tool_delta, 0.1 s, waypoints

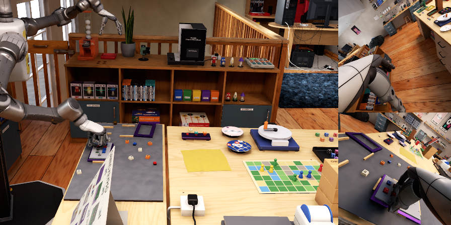R -303 773 1456, 3 100 6, 100 -3 -2, 5, tips 17 35 123, 19 64 122, 7 49 68, -11 46 61. L -349 365 2177, 0 100 0, -93 0 -37, 104, tips 9 10 133, 25 -112 135, 6 -113 135, -11 -113 131. Base. Camera 804, 1 37 93, 100 -4 0

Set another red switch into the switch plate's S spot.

R500501501501500500506t499498500i499508501m500500500r500500500 L500499500 B500500500
